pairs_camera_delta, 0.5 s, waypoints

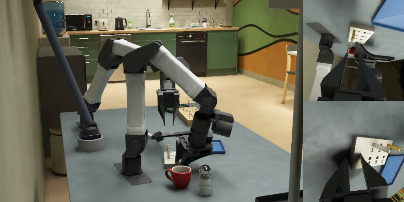R 92 204 1379, -14 80 58, -34 -59 73, 31. L 63 78 1509, 1 83 -56, 100 -2 -2, 28. Camera 526, -2 -98 -22

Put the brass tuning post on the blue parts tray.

R: position x=-1 y=-2 z=+2 rotation rx=-0.2 ry=+0.1 rz=-0.9 grip=-7 | L: position x=-1 y=+42 z=-13 rotation rx=-0.1 ry=+0.4 rz=+0.7
